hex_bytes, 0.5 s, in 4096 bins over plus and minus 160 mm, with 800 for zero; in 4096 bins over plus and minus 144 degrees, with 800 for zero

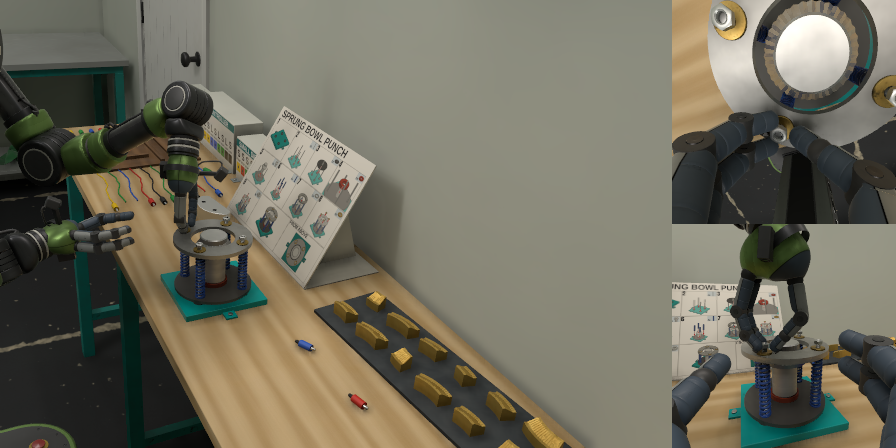R -351 624 1191, 96 -17 24, 23 -9 -97, 86, tips 0 -52 146, 12 51 146, -12 51 147. L -248 634 1242, 0 99 11, 2 11 -99, 8, tips 0 13 145, 12 -13 146, -12 -11 146. Base. Camera 783, 4 44 90, 100 -9 0

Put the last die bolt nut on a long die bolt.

8008008008008008005188008008008008008008008008007FB7537007FF8037E3E79800800800800819800800800800800800800
